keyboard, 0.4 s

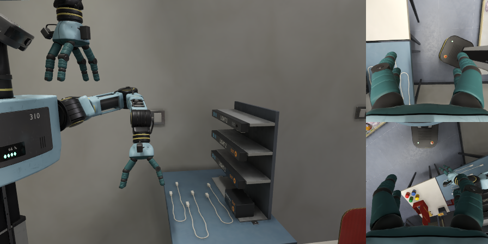R -288 -10 614, 0 100 0, 27 0 96, 112, tips 19 -66 131, 19 66 131, -19 66 131, -19 -66 131. L -136 341 715, 6 93 -35, -99 3 -11, 112, tips 19 66 131, 19 -66 131, -19 -66 131, -19 66 131. Base. Camera 564, 0 18 98, 100 0 0

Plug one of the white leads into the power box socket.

L> a1 w1
